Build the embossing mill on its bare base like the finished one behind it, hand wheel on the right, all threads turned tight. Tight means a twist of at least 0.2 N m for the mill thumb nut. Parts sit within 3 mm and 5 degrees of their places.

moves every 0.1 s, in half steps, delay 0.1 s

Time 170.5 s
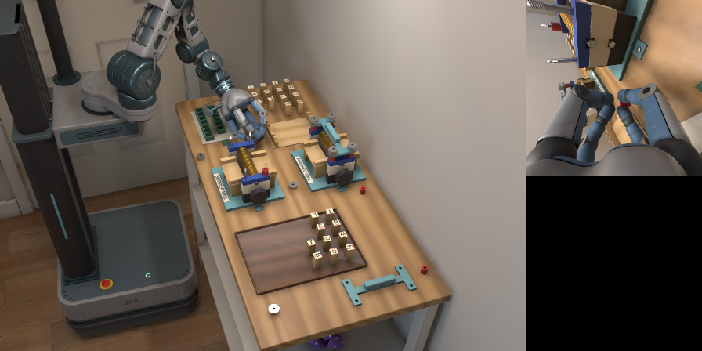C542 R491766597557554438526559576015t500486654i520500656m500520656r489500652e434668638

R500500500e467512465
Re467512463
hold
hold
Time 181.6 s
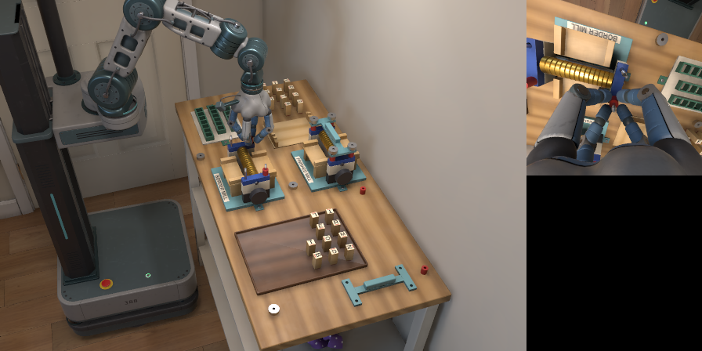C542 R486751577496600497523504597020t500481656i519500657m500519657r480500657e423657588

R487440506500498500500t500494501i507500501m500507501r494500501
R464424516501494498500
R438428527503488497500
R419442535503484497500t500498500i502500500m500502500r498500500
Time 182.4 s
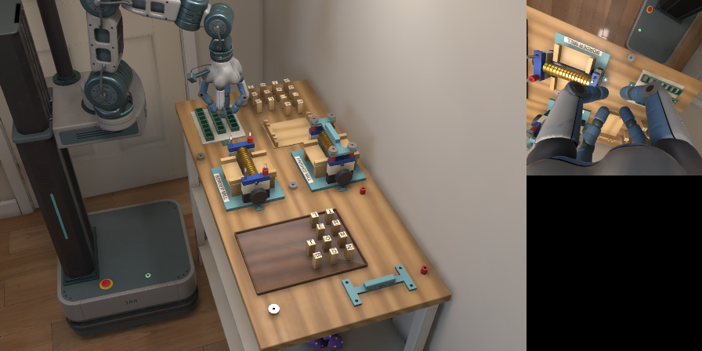C542 R467731586501600499510501599034t500474657i526500657m500527658r474500658e398649590

R486494507
R494498504
hold
hold
hold
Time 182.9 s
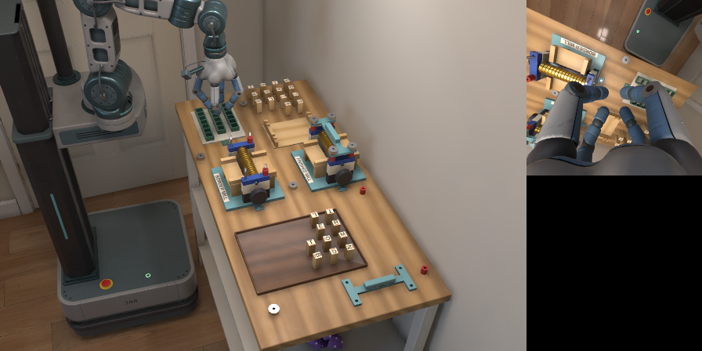C542 R464730587500600500509500600034t500474657i526500657m500527658r474500658e393649590

B500500501
B498500506
B496500513
B494500521
B492500528
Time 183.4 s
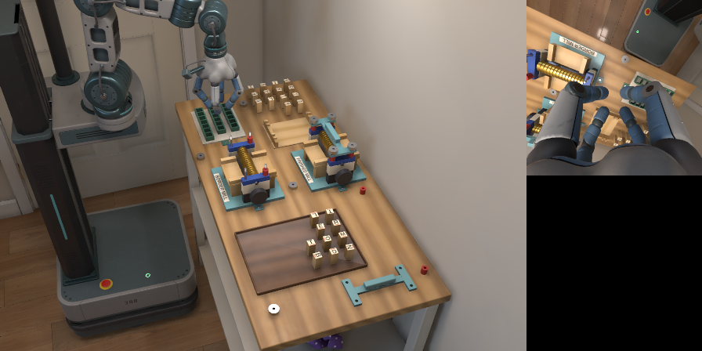C542 R464730589500600500507500600034t500474657i526500657m500527658r474500658e393649591

B491500534
B489500540
B487499546
R499500502 B485499552
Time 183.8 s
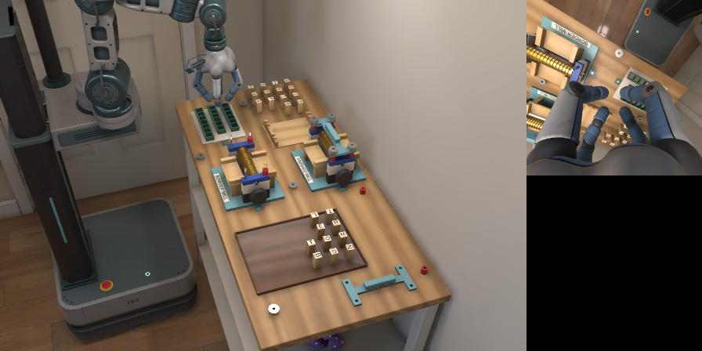C542 R463730598500600500497500600034t500474657i526500657m500527658r474500658e393649593

B484499557
R500500500500498500500 B482499561
R500500500 B481499566
B480499570
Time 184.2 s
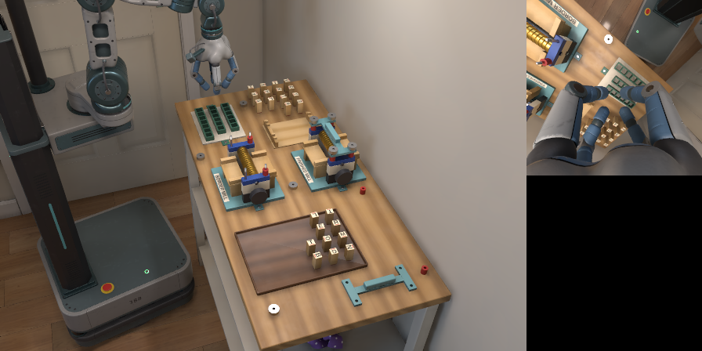C542 R459730614500600500480500598034t500474657i526500657m500527658r474500658e391649597

B479498574
B477498578
B477498579
B477498580
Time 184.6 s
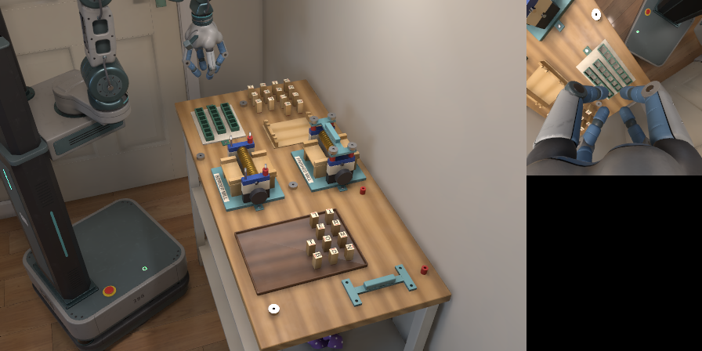C542 R452730631500600500461500592034t500474657i526500657m500527658r474500658e388649602

B476498582
R499500502 B475498584
B476498584
B476498584
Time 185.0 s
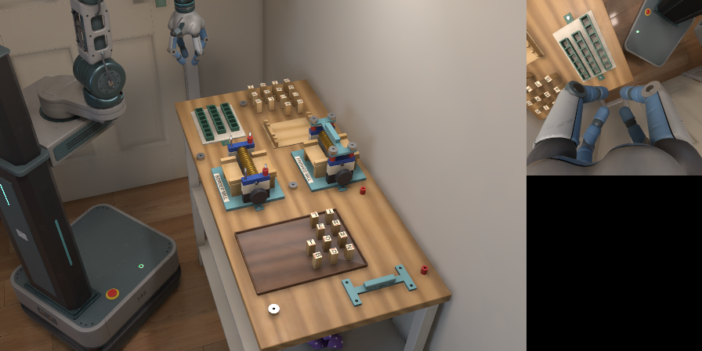C542 R436730652500600500437500577034t500474657i526500657m500527658r474500658e383649606

B476498583
B476498581
B477498579
B478498577
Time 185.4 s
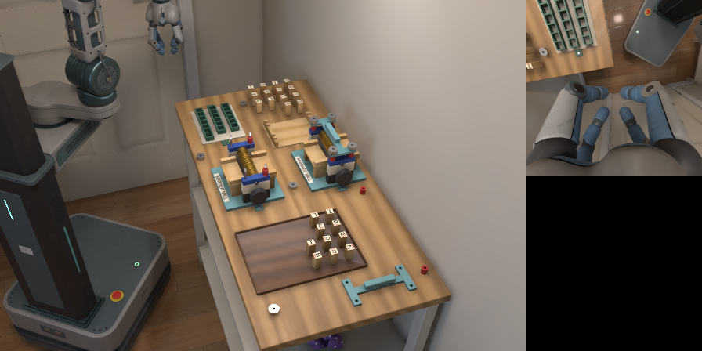C542 R416730667500600500419500559034t500474657i526500657m500527658r474500658e377649609

B479498574
B480498571
B481498566
R502500501 B482498562
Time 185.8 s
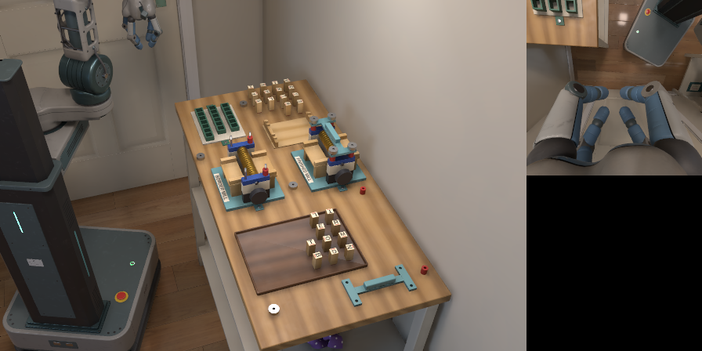C542 R399730675500600500409500541034t500474657i526500657m500527658r474500658e371649610

B483498557
B485499552
R501500498 B486499546
B488499541
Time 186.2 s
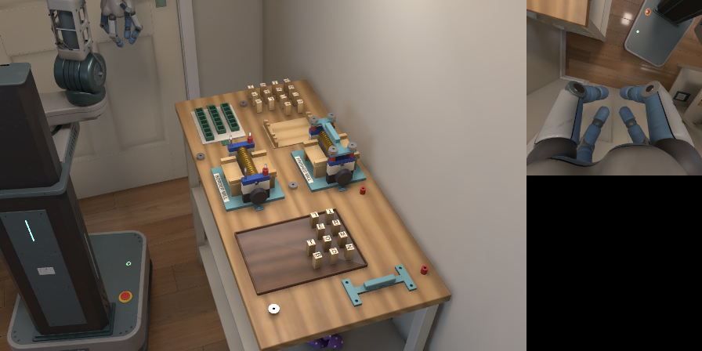C542 R380730679500600500402500522034t500474657i526500657m500527658r474500658e367649610

B490499535
B492499529
B494499523
B496499516
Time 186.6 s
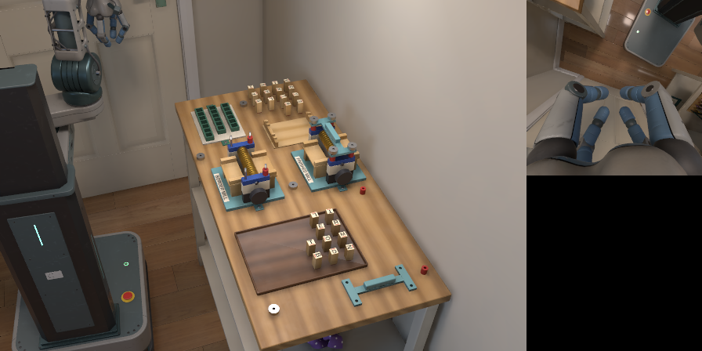C542 R369730680500600500401500511034t500474657i526500657m500527658r474500658e364649610

R502500501500502500500 B498499509
B498499503
B493499501
B485499501
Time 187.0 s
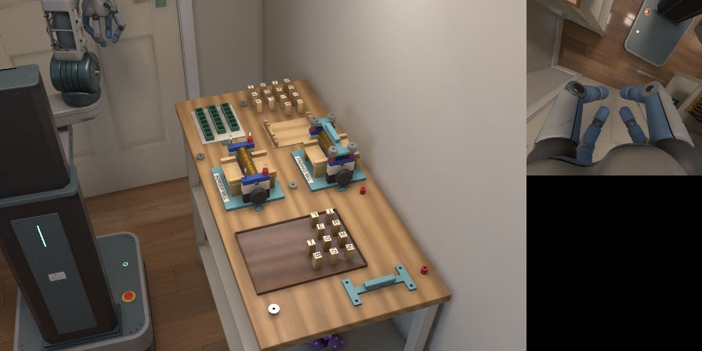C542 R367730680500600500400500509034t500474657i526500657m500527658r474500658e363649609

B476499499
B468499495
B461500493
B454500493
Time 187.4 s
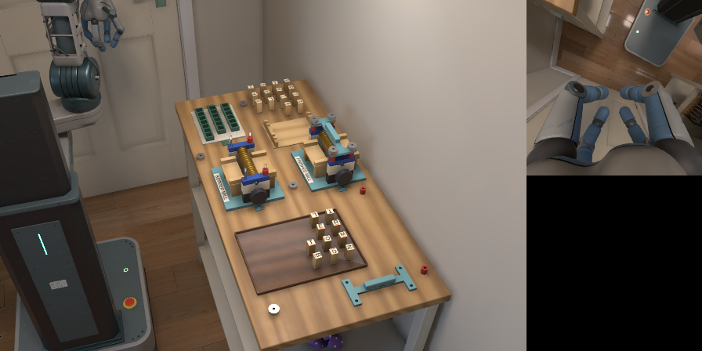C542 R367730673500600500400500508034t500474657i526500657m500527658r474500658e365649601

B447500494
B442501495
B438501495
B434501497
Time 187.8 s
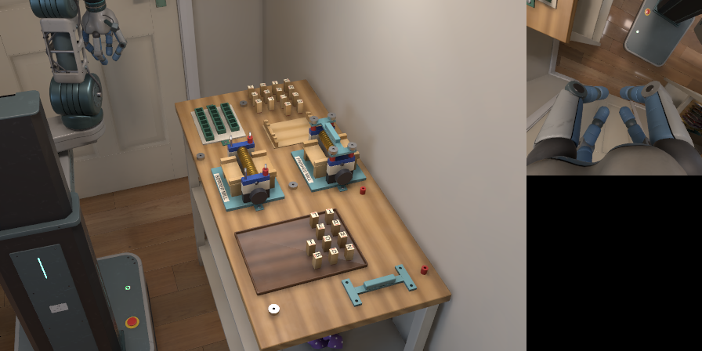C542 R374730649500600500400500508034t500474657i526500657m500527658r474500658e371649579

B431501498
B430501498
B430501499
B431501500
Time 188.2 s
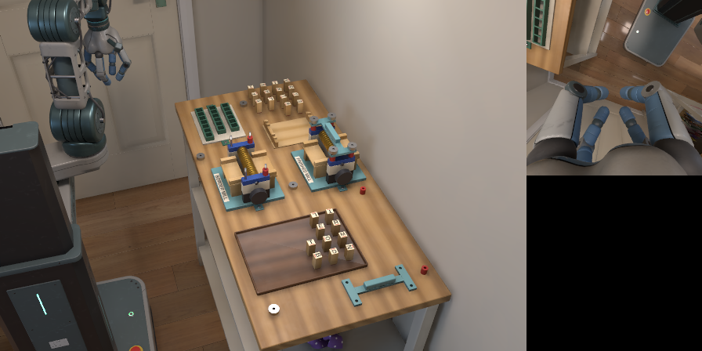C542 R381730620500600500400500508034t500474657i526500657m500527658r474500658e379649550

B432501501
B435501502
B439501502
B444501502
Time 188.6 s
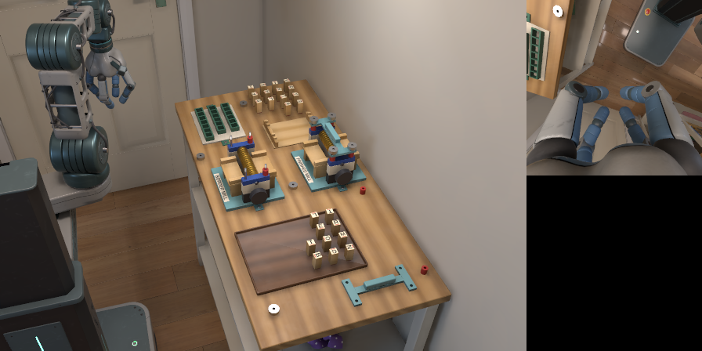C542 R389730592500600500400500508034t500474657i526500657m500527658r474500658e386649521

B450501503
B457501503
B464501503
B471501503
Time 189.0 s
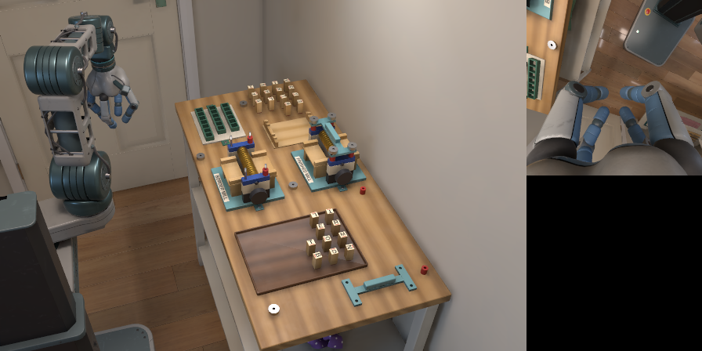C542 R395730570500600500400500508034t500474657i526500657m500527658r474500658e392649500

B479501503
B488501503
hold
hold
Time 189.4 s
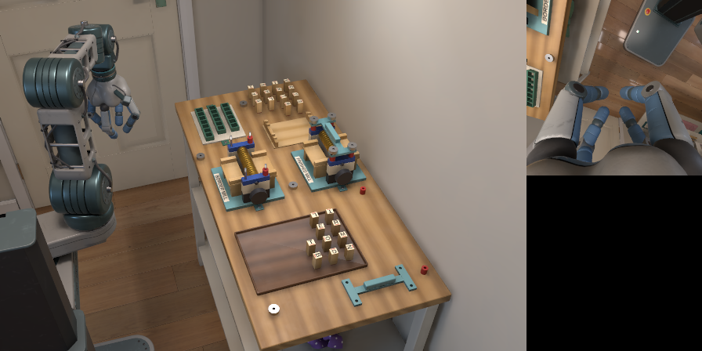C542 R397730561500600500400500508034t500474657i526500657m500527658r474500658e394649491

hold
hold
B500500500
B501500498
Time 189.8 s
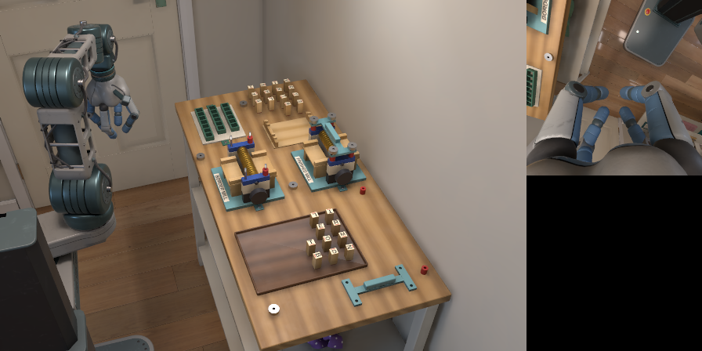C542 R396730561500600500400500507034t500474657i526500657m500527658r474500658e394649491

B503500493
B505500484
B507500476
B510500469
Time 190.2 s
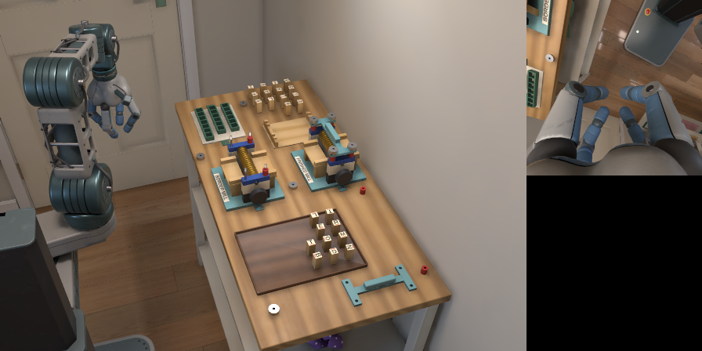C542 R398730562500600500400500509034t500474657i526500657m500527658r474500658e394649491

B513500463
R502500501 B515499456
B516499450
B518499444
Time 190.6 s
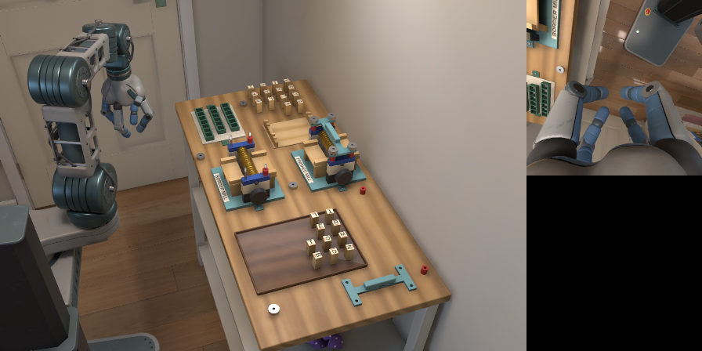C542 R407730562500600500402500519034t500474657i526500657m500527658r474500658e397649493

B521499439
B523498434
B524498429
R501500498 B525498425
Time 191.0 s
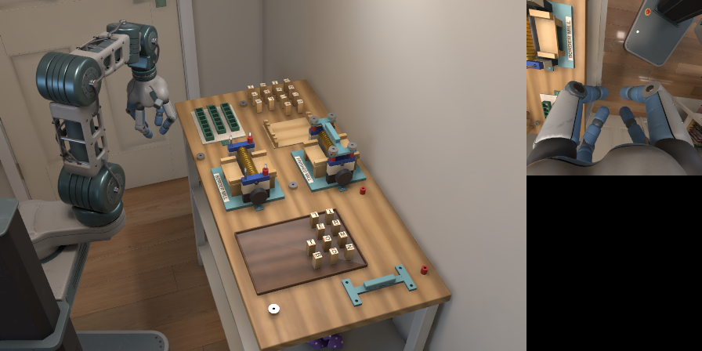C542 R424730561500600500407500536034t500474657i526500657m500527658r474500658e401649494

B526498422
B527497419
B528497417
B529497417
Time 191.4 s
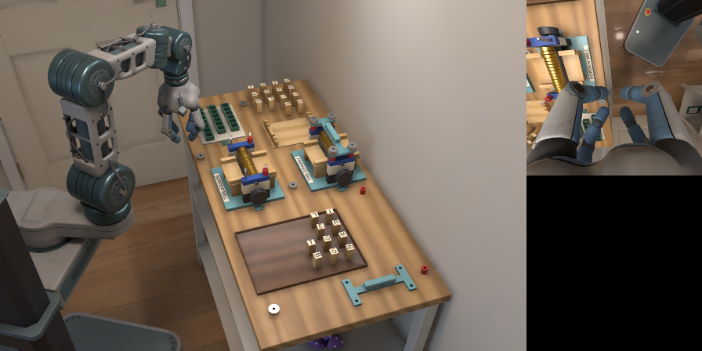C542 R445730554500600500417500556034t500474657i526500657m500527658r474500658e407649495

B529497417
B529497416
B529497417
B529497418
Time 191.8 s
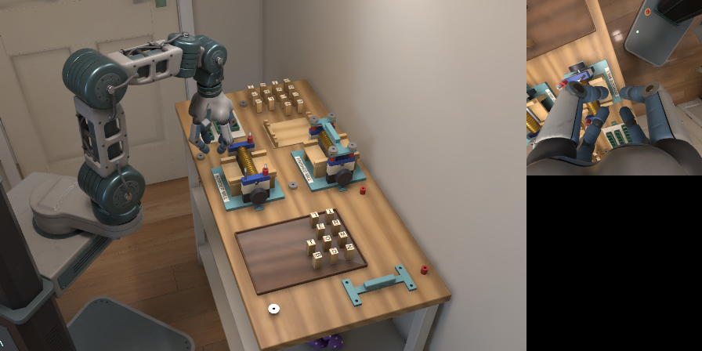C542 R465730542500600500435500576034t500474657i526500657m500527658r474500658e414649494

B529497420
B528497422
B527497424
B526498427
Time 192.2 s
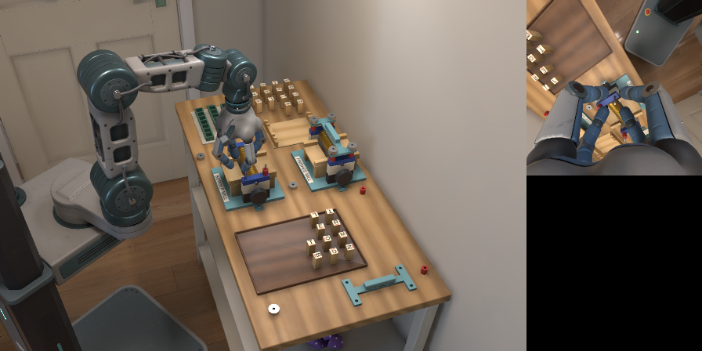C542 R480730528500600500453500588034t500474657i526500657m500527658r474500658e420649492

B525498431
B523498434
B521498437
B520498443
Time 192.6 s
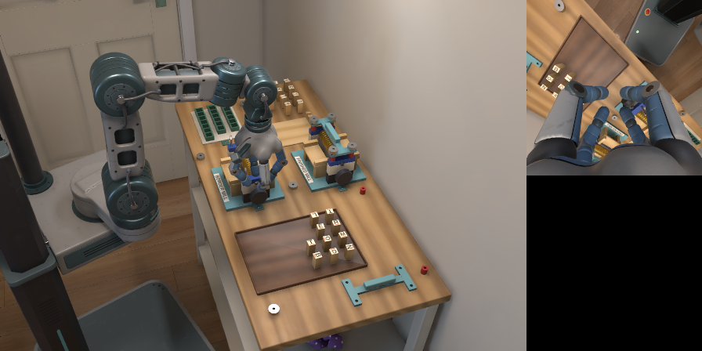C542 R492730510500600500473500596034t500474657i526500657m500527658r474500658e425649489

B518498449
B516498455
B513498461
B511499466
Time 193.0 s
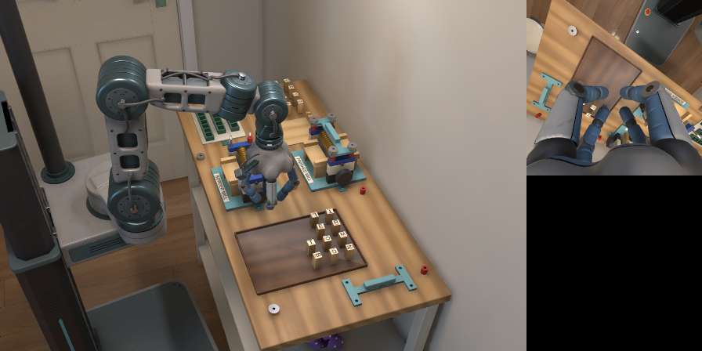C542 R498730495500600500490500600034t500474657i526500657m500527658r474500658e428649486

R499500502 B509499473
B507499479
B505499485
R501500503 B502499492
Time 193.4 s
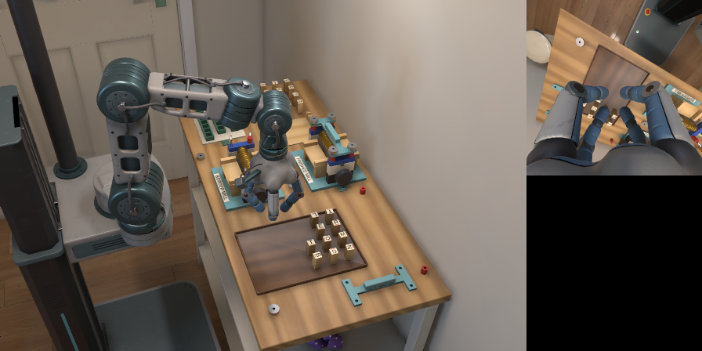C542 R500730487500600500500500600034t500474657i526500657m500527658r474500658e429649484

hold
hold
hold
hold
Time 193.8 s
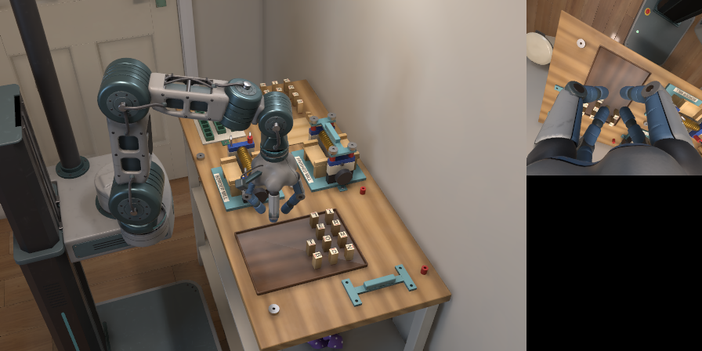C542 R500730486500600500501500600034t500474657i526500657m500527658r474500658e430649484

R515504517t500497500i503500500m500503500r497500500 B500500500
R535510536
R561516559503502499500r497500500
R578520574
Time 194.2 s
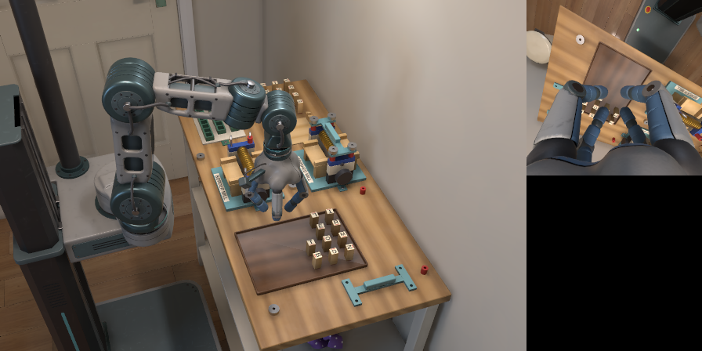C542 R503731489500600500501500600038t500471657i528500657m500528658r472500658e433649485

R585522584503504499500
R589524590504504500500
R589524590
R590524588503502497500
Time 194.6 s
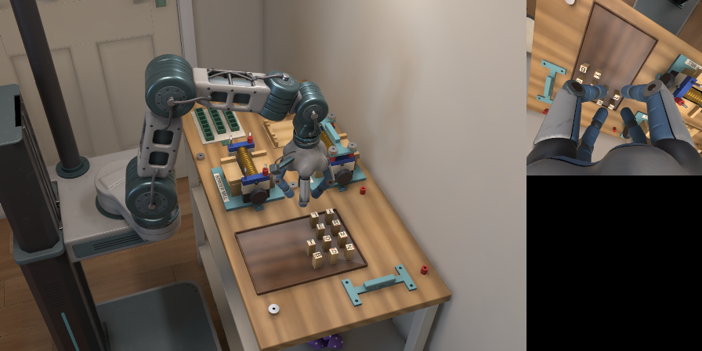C542 R518735503500600501503499600040t500471657i529500657m500529658r471500658e452651492

R589524590503502497500
R589524590503504497500
R591524590503504497500
R590524588503502497500
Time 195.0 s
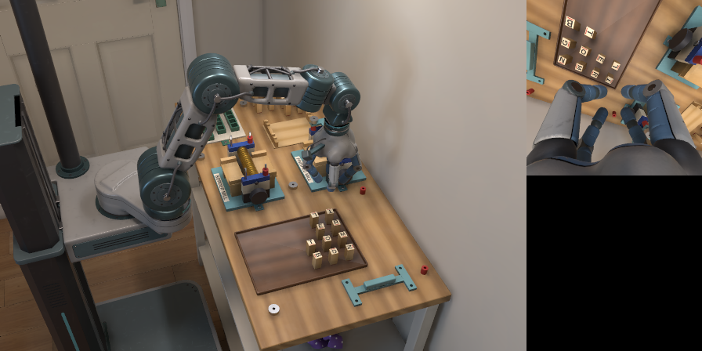C542 R537740521500600504505496600040t500471657i529500657m500529658r470500658e471658503

R583524583505502498500
R574524573e569554547
R555528552
R534534533
